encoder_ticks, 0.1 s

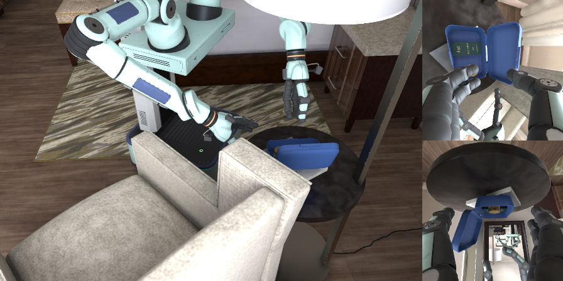R joints 90 57 52 121 -10 -3 -172, 536 -439 707, 69 36 -63, -41 91 7, 152, tips 0 -90 177, 15 89 179, -15 89 179. L joints -42 73 -6 63 -4 30 149, 661 -360 823, 28 -45 -85, 45 -72 53, 55, tips 0 40 176, 15 -37 178, -15 -37 178. Torso joints 443. Camera 809 -1329 1558, -32 67 -67, 90 43 -1
3076,2699,2638,3424,1939,2019,86,152,0,-90,177,15,89,179,-15,89,179,1570,2874,1974,2768,2006,2394,3744,55,0,40,176,15,-37,178,-15,-37,178,443

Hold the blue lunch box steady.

3092,2753,2649,3404,1877,2025,85,152,0,-90,177,15,89,178,-15,89,178,1563,2897,1970,2748,2022,2365,3768,57,0,41,176,15,-39,178,-15,-39,178,443
